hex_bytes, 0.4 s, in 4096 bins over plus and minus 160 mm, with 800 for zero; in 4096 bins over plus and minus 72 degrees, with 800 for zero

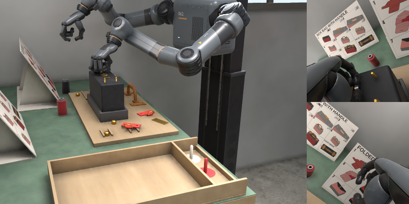R -365 234 1543, 0 100 0, -93 0 -37, 9, tips 17 29 107, 25 64 109, 6 44 75, -13 40 67. L -221 355 1412, 0 100 0, 72 0 70, 1, tips 17 -32 107, 25 -55 109, 6 -44 71, -13 -40 63. Base. Camera 519, 0 32 95, 100 -1 0

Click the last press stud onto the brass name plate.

800800800800800800E8A8008008008008008008008008008008008007F28067DC800800800FFF8008008008008008008007FF7D37FF7F37E1800800800
